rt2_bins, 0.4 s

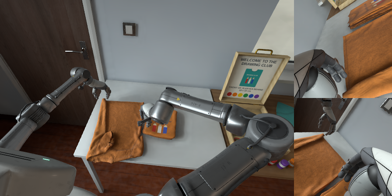R 547 -171 191, 8 4 -100, 89 45 9, 41, tips 14 22 134, 25 79 136, 6 80 135, -11 80 131. L 800 166 66, 0 0 -100, -38 92 0, 51, tips 13 -17 134, 25 -84 135, 6 -84 135, -11 -84 131. Base. Camera 25 -223 863, 71 7 -70, 13 -99 4

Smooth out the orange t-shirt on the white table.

0 128 128 128 128 128 128 153 128 128 128 128 128 128 128 128 128 128 128 128 128 127 103 128 128 122 131 128 128 128 128 128 128 128 128 128 128 128 128 128 128 128
